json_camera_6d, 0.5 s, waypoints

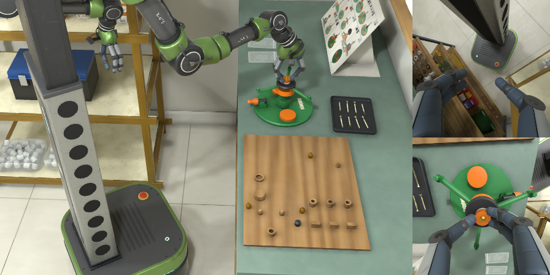R 287 -213 1851, 0 72 69, -100 0 0, 18, tips 0 -17 145, 12 17 147, -12 19 147. L -351 -262 1951, 10 93 35, -63 -21 75, 49, tips 0 34 146, 12 -32 146, -12 -33 147. Base. Camera 2118, -1 -72 -69
{"right": {"position": [0.287, -0.213, 1.851], "rotation": [0.001, 0.692, -0.722, -1.000, 0.004, 0.003], "gripper": 0.018, "thumb": [0.000, -0.017, 0.145], "index": [0.012, 0.017, 0.147], "middle": [-0.012, 0.019, 0.147]}, "left": {"position": [-0.351, -0.262, 1.951], "rotation": [-0.774, 0.296, -0.561, -0.625, -0.214, 0.750], "gripper": 0.049, "thumb": [0.000, 0.034, 0.146], "index": [0.012, -0.032, 0.146], "middle": [-0.012, -0.033, 0.147]}, "base": [0.000, 0.000, 0.000]}

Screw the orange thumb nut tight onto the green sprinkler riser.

{"right": {"position": [0.285, -0.212, 1.850], "rotation": [-0.864, 0.350, -0.361, -0.503, -0.597, 0.625], "gripper": 0.003, "thumb": [0.000, -0.007, 0.142], "index": [0.012, 0.011, 0.144], "middle": [-0.012, 0.010, 0.144]}, "left": {"position": [-0.351, -0.262, 1.951], "rotation": [-0.774, 0.296, -0.560, -0.625, -0.213, 0.751], "gripper": 0.050, "thumb": [0.000, 0.034, 0.146], "index": [0.012, -0.033, 0.146], "middle": [-0.012, -0.033, 0.147]}, "base": [0.000, 0.000, 0.000]}
